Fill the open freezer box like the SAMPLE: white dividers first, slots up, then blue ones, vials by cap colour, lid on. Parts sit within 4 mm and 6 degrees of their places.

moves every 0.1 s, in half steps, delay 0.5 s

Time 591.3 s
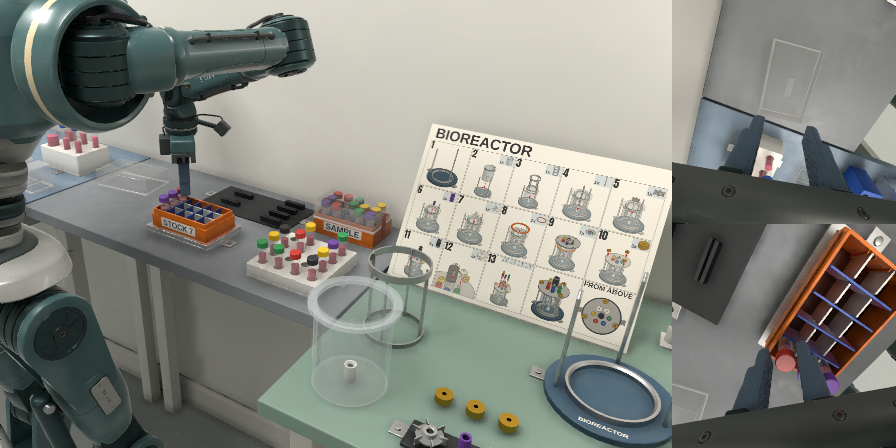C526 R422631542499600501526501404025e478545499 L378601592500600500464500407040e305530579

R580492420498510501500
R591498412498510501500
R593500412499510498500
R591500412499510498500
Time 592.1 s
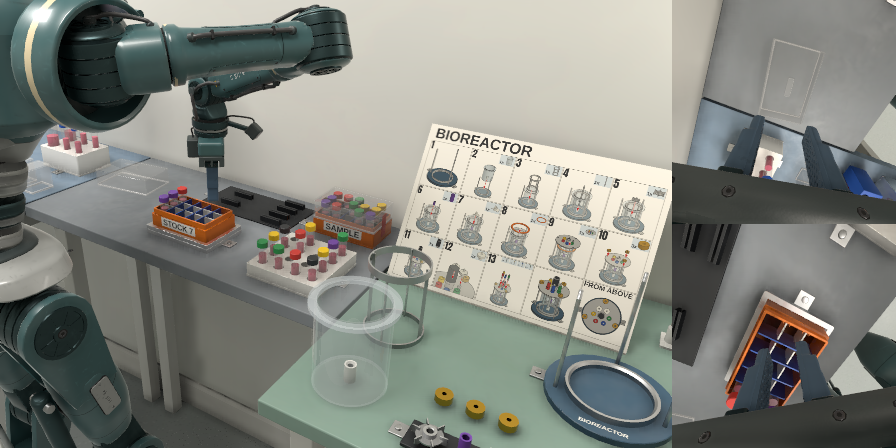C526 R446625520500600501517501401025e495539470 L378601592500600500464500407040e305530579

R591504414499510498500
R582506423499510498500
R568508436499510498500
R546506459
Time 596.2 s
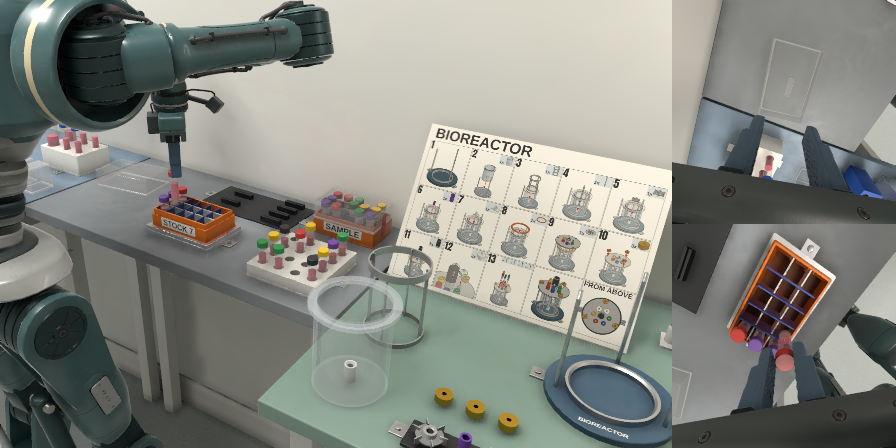C526 R422615527501600500526500403019e485540491 L378601592500600500464500407040e305530579

hold
hold
R500506500499500502500
R500516500
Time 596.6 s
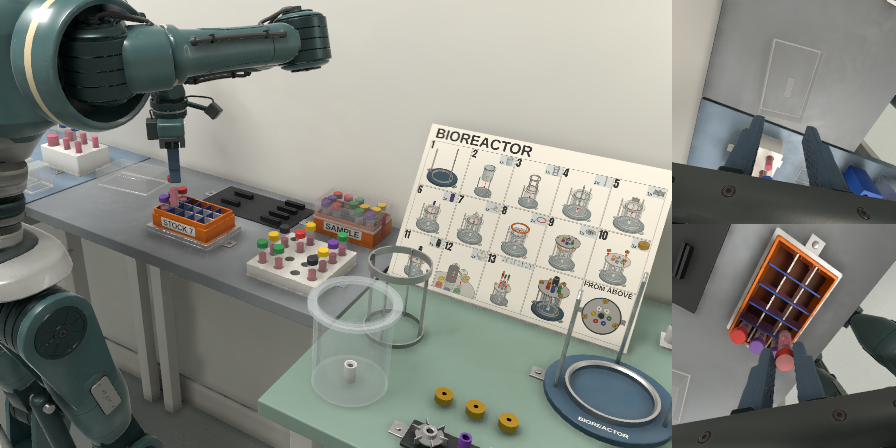C526 R422618528500600500526500403019e485542491 L378601592500600500464500407040e305530579

R499532498
R499544498
R500544500
R501538502
R501524502
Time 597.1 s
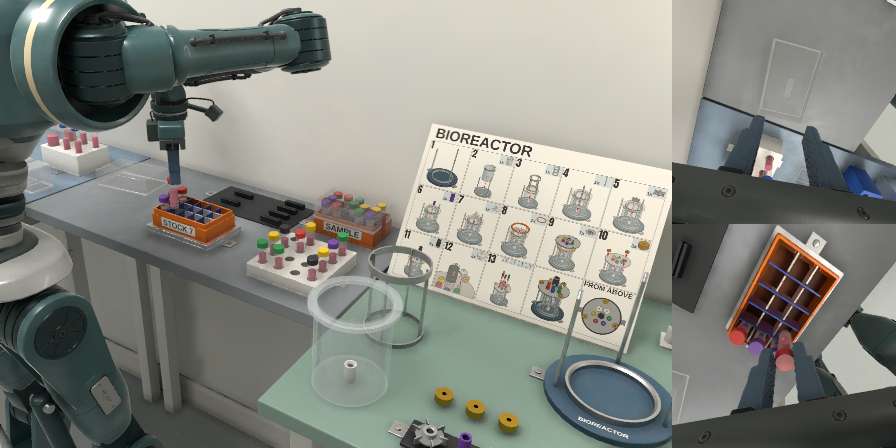C526 R422620528499600500526500403019e485543491 L378601592500600500464500407040e305530579

R498512501498500501510
R498504501500500500506
hold
hold
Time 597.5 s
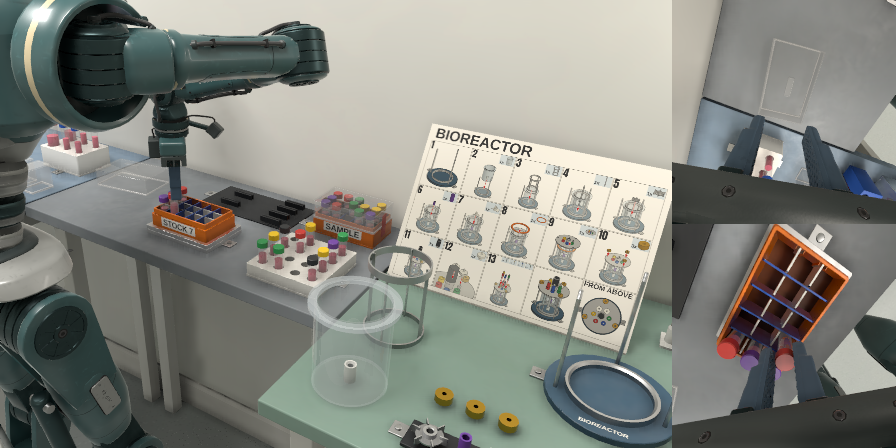C526 R422629528500600500526500403019e484548492 L378601592500600500464500407040e305530579

R502498499
R502492499
R505486496500498500500
R524478489500496500500
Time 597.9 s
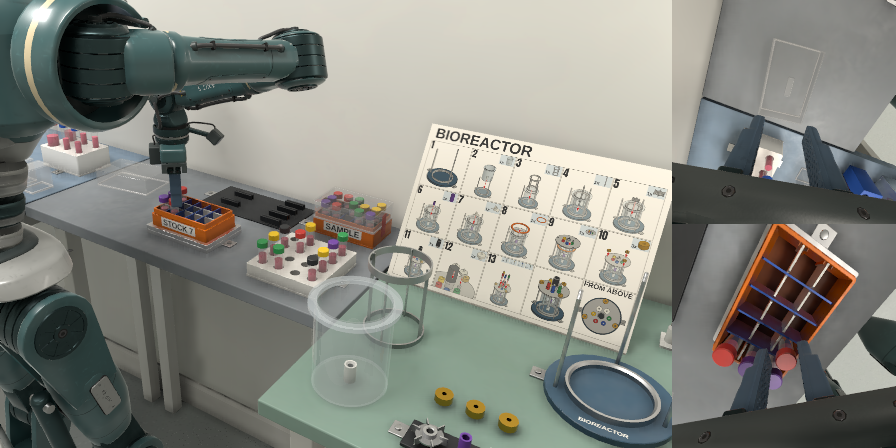C526 R421631528500600500526500403025e483549492 L378601592500600500464500407040e305530579

R551474481500494500500
R580482468500490500500e546472422 Le502500499
R604492458500488500500e550478395
R615498453500488500500e546486380
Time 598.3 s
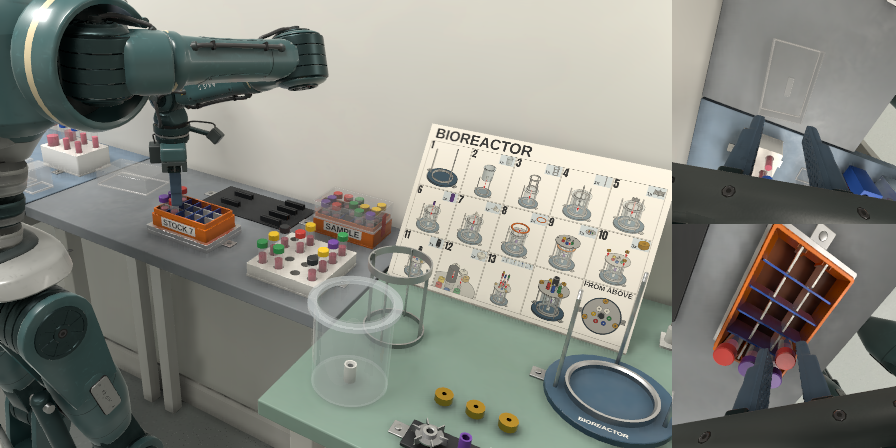C526 R422629527499600500526500404025e484548492 L378601592500600500464500407040e305530579

R617500451500488500500e534488377
R617500452500486500500
R618500454499486498500
R616504455499488498500
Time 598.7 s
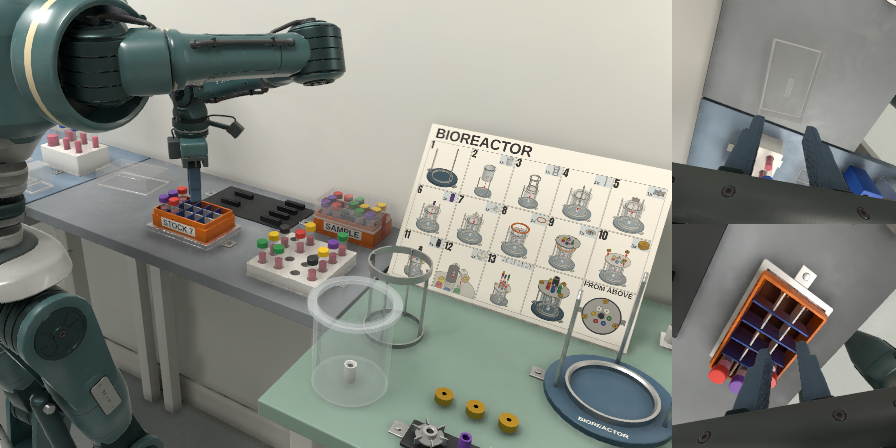C526 R438625521499600500533500406025e493544475 L378601592500600500464500407040e305530579

R610506457499488498500
R595506463499488498500
R573506472500490500500
R543504483500494500500
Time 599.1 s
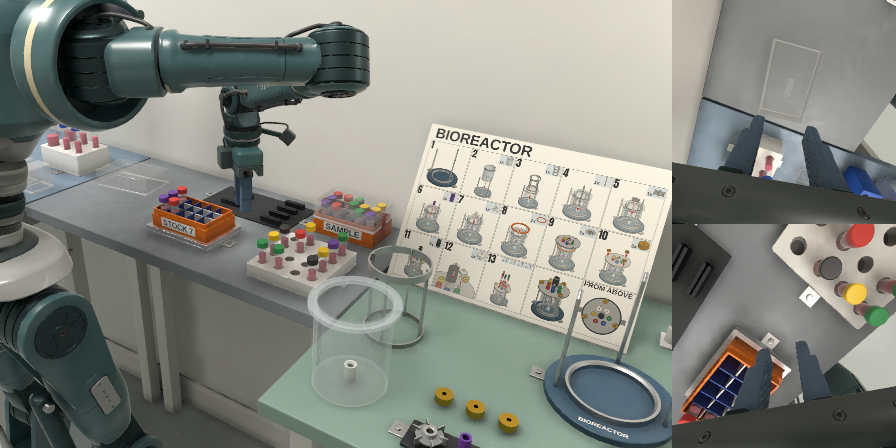C526 R464625510499600500542500409025e499542448 L378601592500600500464500407040e305530579

R519502492
R506500498499498498500
hold
hold
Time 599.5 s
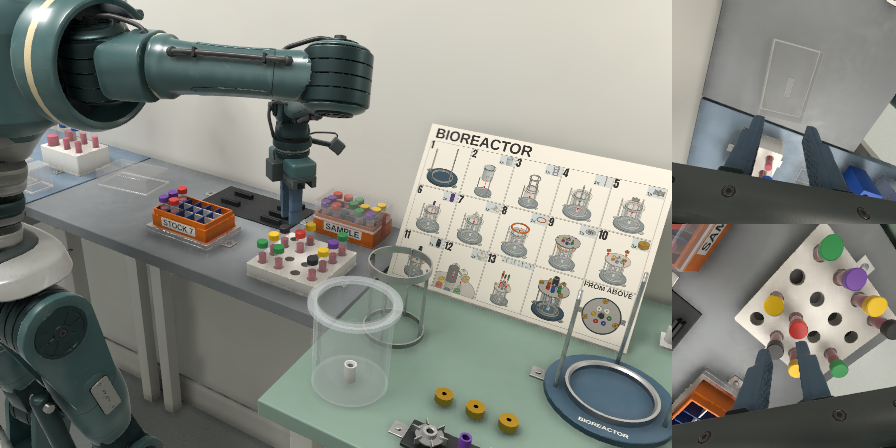C526 R485626502499600500549500413025e497543432 L378601592500600500464500407040e305530579

R501514502
R501526504
R501530502
R498526501500500500490
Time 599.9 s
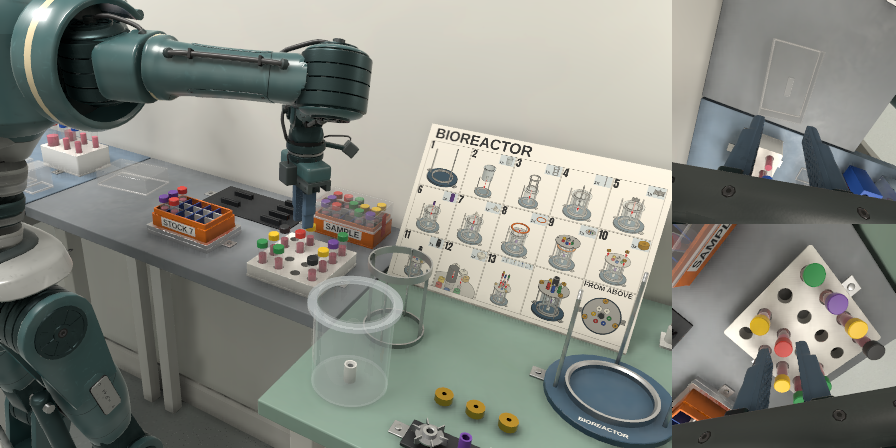C526 R487626501500600500551500414025e497544431 L378601592500600500464500407040e305530579

R500514500
R500504500
hold
hold
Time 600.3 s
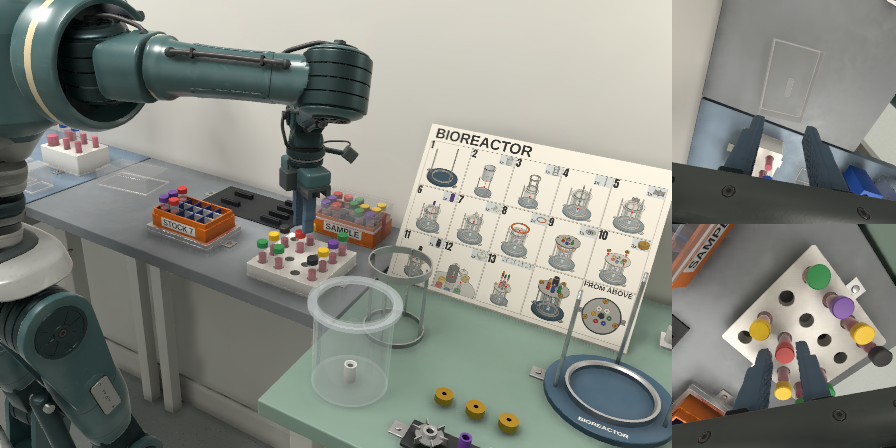C526 R488631501500600500551500414025e497545433 L378601592500600500464500407040e305530579

R500486500
R500468500
R500442500
R496424501
R479430513500504500500e498480501
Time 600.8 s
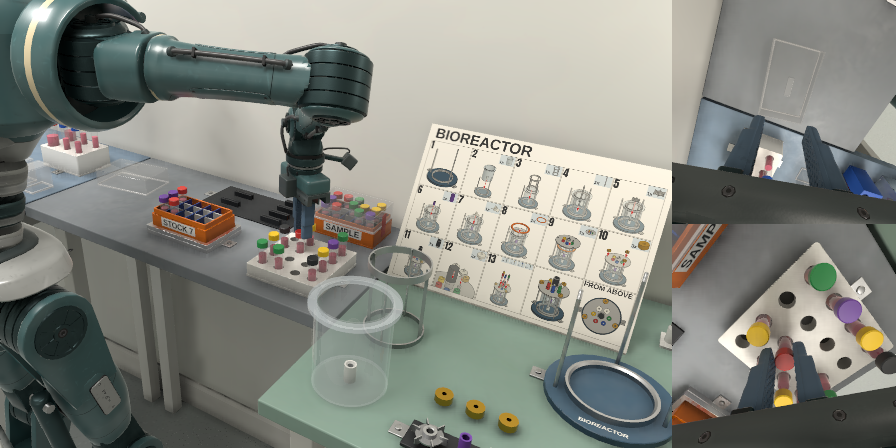C526 R488633501500600500551500414019e497545434 L378601592500600500464500407040e305530579

R458448527500506500500e504478528
R430472546500510500500e509480560
R406490557498512501500e509482593
R394500565498512501500e503482616
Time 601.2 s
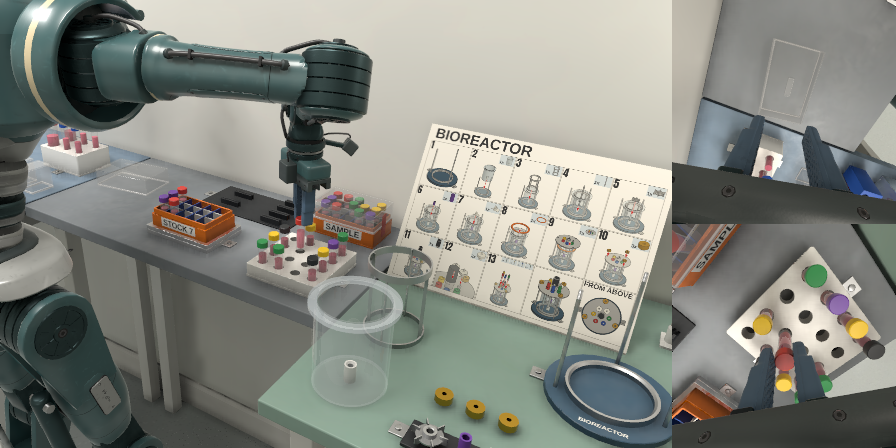C526 R487621501500600500550500414019e497543430 L378601592500600500464500407040e305530579

R393500567500512500500
R393500567502514501500
R395500567501514502500
R395500567501514502500e459494623
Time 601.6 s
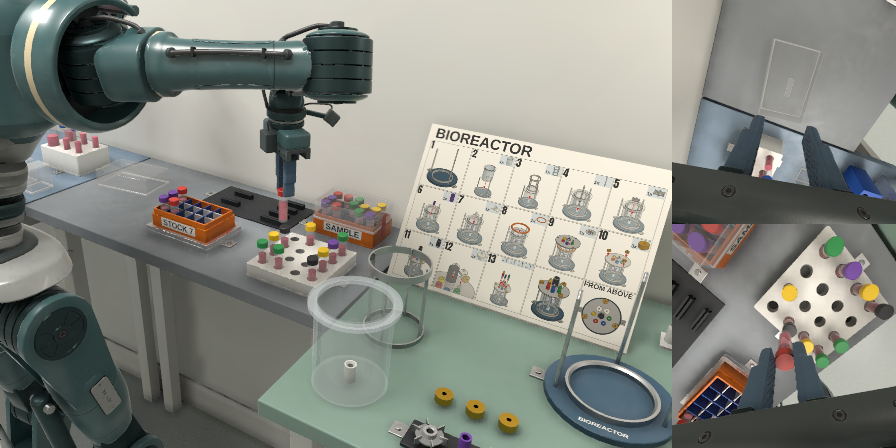C526 R473614510500600500544500410019e498539442 L378601592500600500464500407040e305530579

R397500566500512500500
R412500555502510499500
R433502541502510501500
R461508524
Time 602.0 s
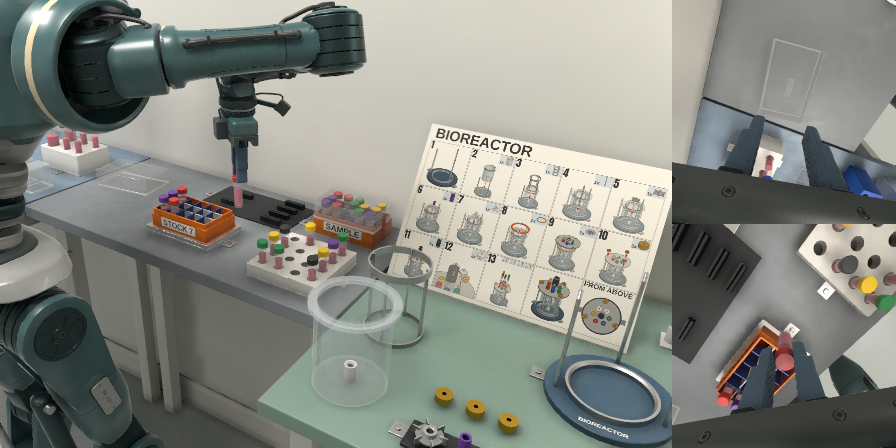C526 R449614525500600499535499406019e495537469 L378601592500600500464500407040e305530579

R484516511500502500500
R497520503
R501516502
R500510500
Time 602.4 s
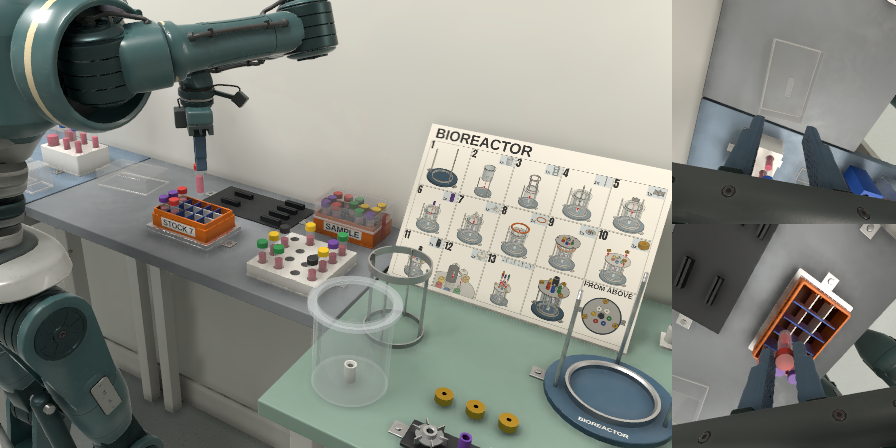C526 R430614537500600500527500404019e485537490 L378601592500600500464500407040e305530579

hold
R500502500
hold
hold
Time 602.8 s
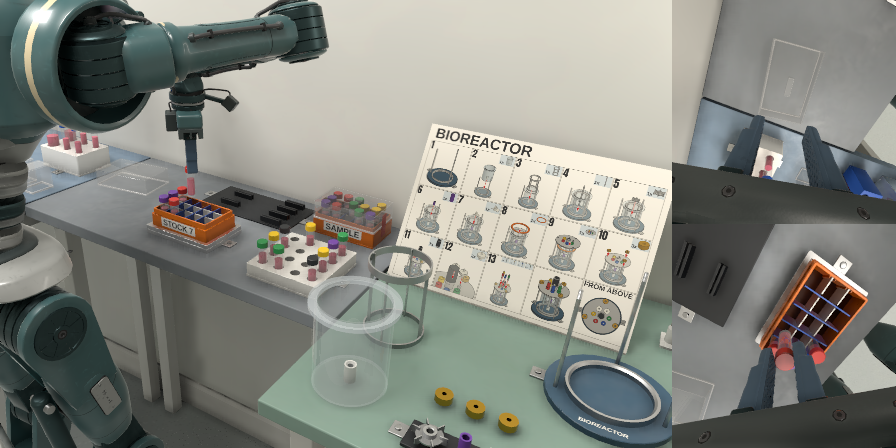C526 R428618539500600500526500404019e483539493 L378601592500600500464500407040e305530579

hold
R502506499501500502500
R502516499
R502532499
R500544500
R500544500
R500538500
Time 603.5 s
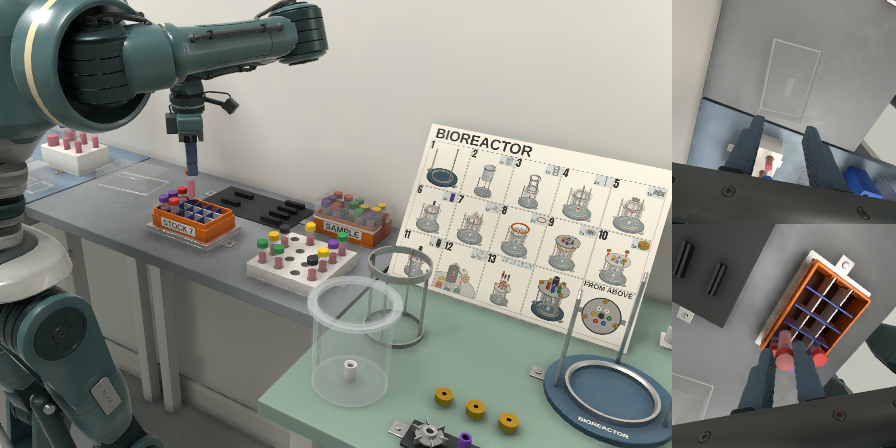C526 R428618539500600500526500404019e483540493 L378601592500600500464500407040e305530579

R500524500
R500512500500500500510
R500504500498500501506
hold
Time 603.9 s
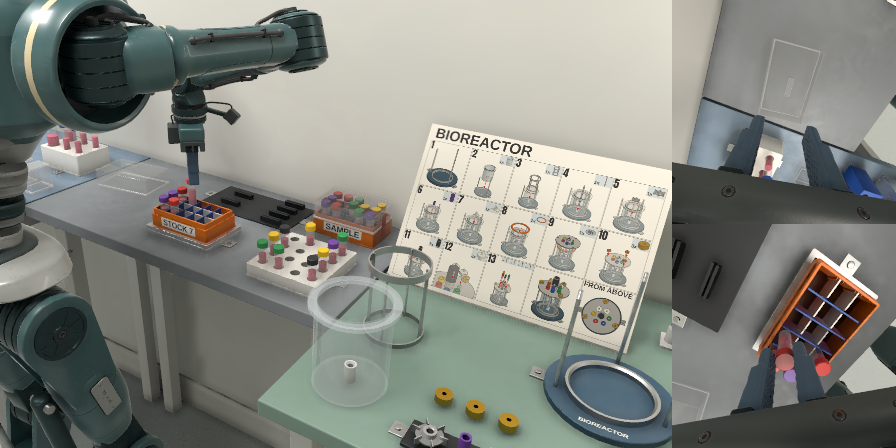C526 R428626539500600500527500404019e483544494 L378601592500600500464500407040e305530579

hold
R500498500
R500492500
R503486497
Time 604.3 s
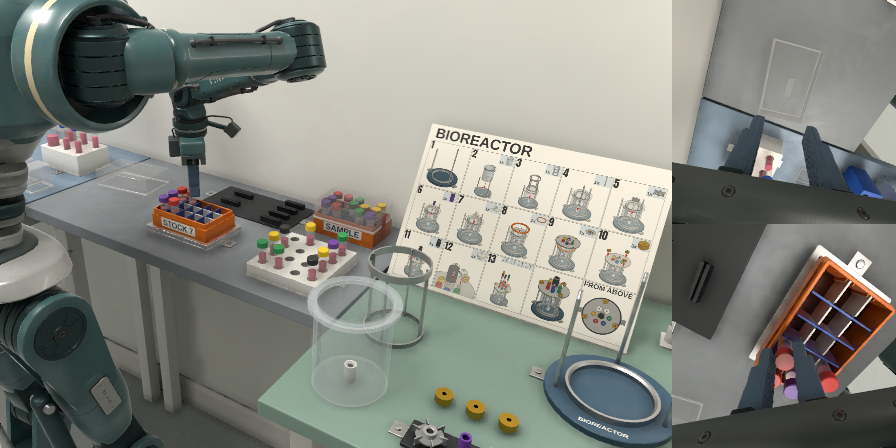C526 R428631539500600500526500404027e482546494 L378601592500600500464500407040e305530579

R519478480e518478476 Le500500500
R538474459e535474450
R558482435e549482421
R575492415500502500500e556486394
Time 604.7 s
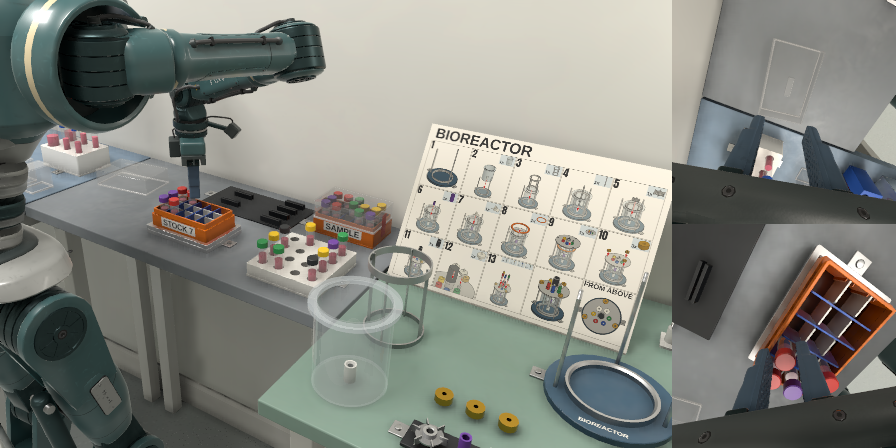C526 R428630539499600499526499404025e482546494 L378601592500600500464500407040e305530579

R583498408e551486378
R585500408500500500500
R585500408
R585502408
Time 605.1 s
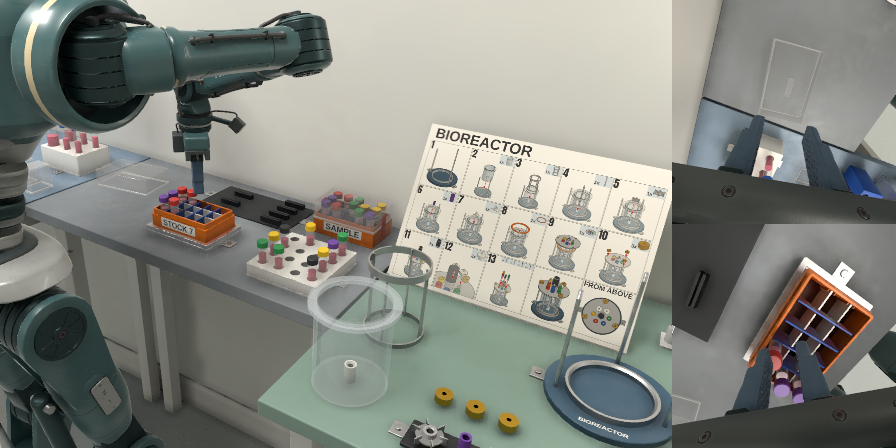C526 R434626533499600500527500404025e489542484 L378601592500600500464500407040e305530579

R585502406499500498500
R581504409
R573506422
R560508436
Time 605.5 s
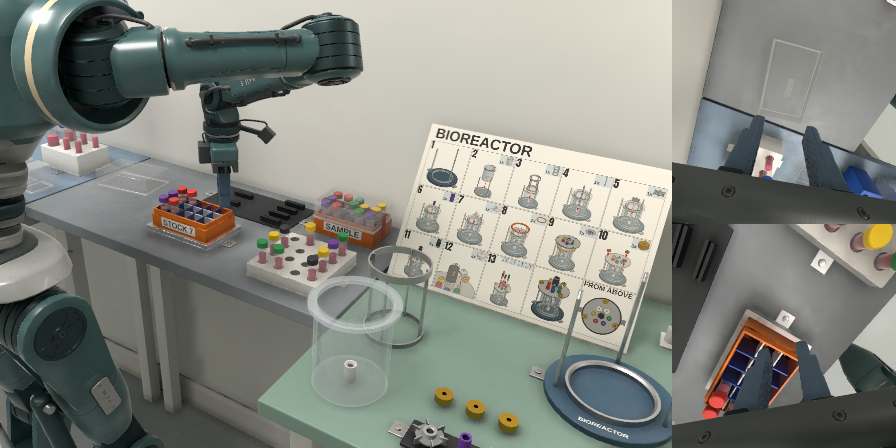C526 R452625513499600500526500403025e498541455 L378601592500600500464500407040e305530579

R540506459
R519502480
R507500496
hold
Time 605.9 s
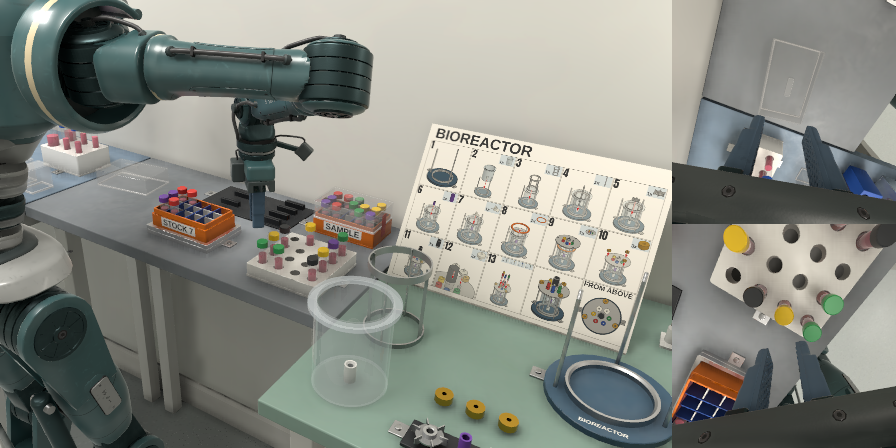C526 R470626492499600500526500403025e495545423 L378601592500600500464500407040e305530579

hold
hold
R500514500
R498528501
